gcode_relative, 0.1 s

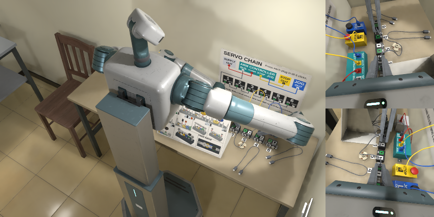R 463 -448 74, -1 61 -80, 100 1 0, 14. L 466 -311 71, 0 -58 -81, -100 -1 1, 14. Base. Camera -666 -628 1528, 52 40 -75, 53 -84 -8

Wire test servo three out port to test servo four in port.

T1 G91 G1 X0.1 Y0.2 Z-3.0 A0.2 B-0.3 C-0.2 S0.0
T2 G91 G1 X-0.4 Y0.4 Z-2.8 A0.1 B0.3 C0.0 S0.3
